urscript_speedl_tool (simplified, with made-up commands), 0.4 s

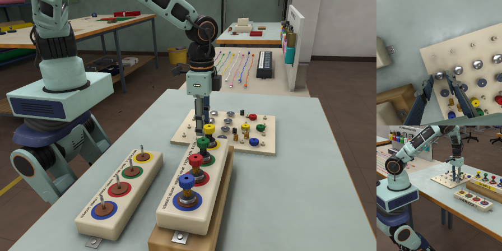R 30 374 701, 0 100 0, 31 0 95, 38. Base. Camera 1277, -2 46 89, 100 3 0

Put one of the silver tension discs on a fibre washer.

speedl(in_tool([0.001, 0.001, 0.010, 0.00, 0.00, 0.00]), a=5)
rq_move(186)
set_base([0.000, 0.000, 0.000])
